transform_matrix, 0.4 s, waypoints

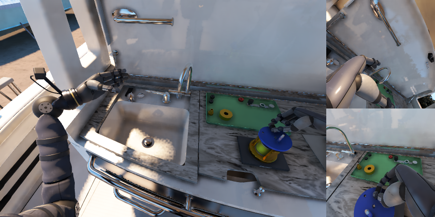R 491 -343 126, -1 66 -75, 100 -5 -5, 4, tips 17 33 124, 16 59 125, 7 45 63, -10 43 56, -22 41 51. L 519 203 256, 14 -99 7, -99 -13 7, 96, tips 15 12 123, 21 -106 124, 4 -106 125, -13 -107 122, -28 -104 102. Base. Camera 130 10 542, 69 9 -72, 12 -99 0
right matrix: 0.073 0.997 -0.007 0.491 0.750 -0.051 0.660 -0.343 0.658 -0.054 -0.751 0.126; gripper: 0.004; thumb: 0.017 0.033 0.124; index: 0.016 0.059 0.125; middle: 0.007 0.045 0.063; ring: -0.010 0.043 0.056; little: -0.022 0.041 0.051
left matrix: 0.064 -0.988 0.139 0.519 0.080 -0.134 -0.988 0.203 0.995 0.075 0.071 0.256; gripper: 0.096; thumb: 0.015 0.012 0.123; index: 0.021 -0.106 0.124; middle: 0.004 -0.106 0.125; ring: -0.013 -0.107 0.122; little: -0.028 -0.104 0.102
base: 0.000 0.000 0.000

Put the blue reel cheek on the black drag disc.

right matrix: 0.076 0.997 -0.008 0.491 0.749 -0.052 0.660 -0.343 0.658 -0.056 -0.751 0.118; gripper: 0.000; thumb: 0.022 0.067 0.108; index: 0.023 0.027 0.109; ring: -0.011 0.042 0.056; little: -0.021 0.040 0.052
left matrix: 0.063 -0.987 0.147 0.519 0.081 -0.142 -0.987 0.204 0.995 0.074 0.071 0.256
base: 0.000 0.000 0.001
